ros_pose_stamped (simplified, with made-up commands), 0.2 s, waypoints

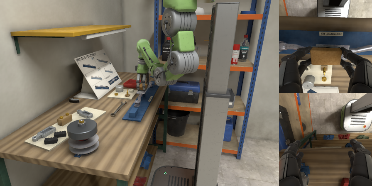R 137 -518 83, 0 0 -100, 0 100 0, 126, tips 18 -74 147, 18 74 147, -18 74 147, -18 -74 147. L 308 -106 86, 0 1 -100, 1 100 1, 72, tips 18 45 146, 18 -43 146, -18 -43 146, -18 45 146. Base. Camera 13 1120 505, 24 -91 -35, -97 -25 -1
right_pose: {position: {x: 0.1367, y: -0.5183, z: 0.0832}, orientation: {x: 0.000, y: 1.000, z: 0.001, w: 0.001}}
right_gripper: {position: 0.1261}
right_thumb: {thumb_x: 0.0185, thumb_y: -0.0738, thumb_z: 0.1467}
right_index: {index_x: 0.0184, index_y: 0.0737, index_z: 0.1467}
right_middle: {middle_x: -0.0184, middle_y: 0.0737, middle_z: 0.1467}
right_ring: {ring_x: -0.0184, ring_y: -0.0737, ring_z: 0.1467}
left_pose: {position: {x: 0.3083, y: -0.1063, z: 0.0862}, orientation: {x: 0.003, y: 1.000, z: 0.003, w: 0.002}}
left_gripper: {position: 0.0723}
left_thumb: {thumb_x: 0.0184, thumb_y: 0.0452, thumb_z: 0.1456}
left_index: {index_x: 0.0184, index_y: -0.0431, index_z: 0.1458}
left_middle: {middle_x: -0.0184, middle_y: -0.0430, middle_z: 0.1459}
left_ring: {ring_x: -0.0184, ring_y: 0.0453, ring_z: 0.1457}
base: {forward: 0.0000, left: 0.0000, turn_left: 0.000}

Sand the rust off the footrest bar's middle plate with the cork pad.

right_pose: {position: {x: 0.1371, y: -0.5197, z: 0.0822}, orientation: {x: 0.000, y: 1.000, z: 0.001, w: 0.001}}
right_index: {index_x: 0.0184, index_y: 0.0736, index_z: 0.1467}
right_middle: {middle_x: -0.0184, middle_y: 0.0736, middle_z: 0.1467}
left_pose: {position: {x: 0.3080, y: -0.0782, z: 0.0811}, orientation: {x: 0.002, y: 1.000, z: 0.001, w: 0.001}}
left_gripper: {position: 0.0574}
left_thumb: {thumb_x: 0.0184, thumb_y: -0.0062, thumb_z: 0.1266}
left_index: {index_x: 0.0184, index_y: 0.0246, index_z: 0.1086}
left_middle: {middle_x: -0.0184, middle_y: 0.0247, middle_z: 0.1086}
left_ring: {ring_x: -0.0184, ring_y: -0.0252, ring_z: 0.1083}
base: {forward: 0.0001, left: -0.0005, turn_left: -0.001}
